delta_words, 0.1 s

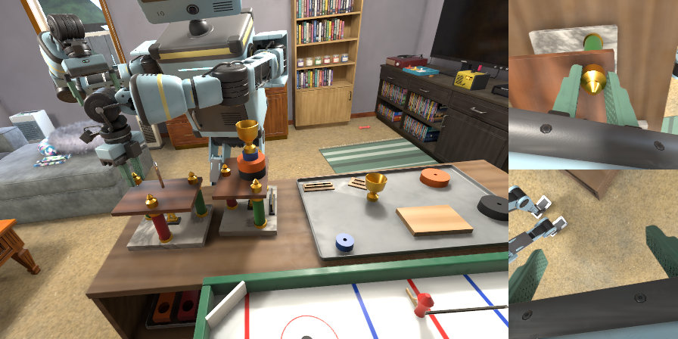R -518 161 800, 19 97 -17, -66 0 -75, 110. L -365 340 564, 0 100 0, 32 0 95, 26. Base. Camera 1301, -5 52 85, 100 10 0

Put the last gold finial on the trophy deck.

R right 0 L right 1 down 8 close 2
